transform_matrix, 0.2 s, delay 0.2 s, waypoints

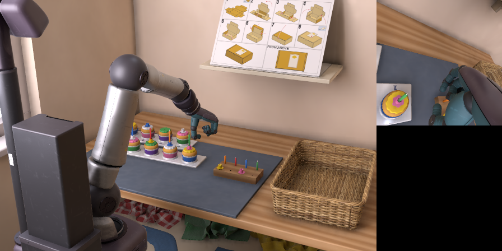R 588 -49 119, 1 0 -100, 88 -47 0, 14, tips 17 27 106, 17 67 108, 6 44 74, -10 40 66, -21 39 59. Camera -892 -821 830, 81 46 -37, 49 -87 -2
matrix: 0.474 0.880 0.006 0.588 0.880 -0.474 0.002 -0.049 0.005 0.004 -1.000 0.119; gripper: 0.014; thumb: 0.017 0.027 0.106; index: 0.017 0.067 0.108; middle: 0.006 0.044 0.074; ring: -0.010 0.040 0.066; little: -0.021 0.039 0.059

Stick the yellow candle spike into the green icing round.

matrix: 0.558 0.830 -0.002 0.558 0.830 -0.558 -0.001 -0.128 -0.002 -0.001 -1.000 0.069; middle: 0.006 0.044 0.073
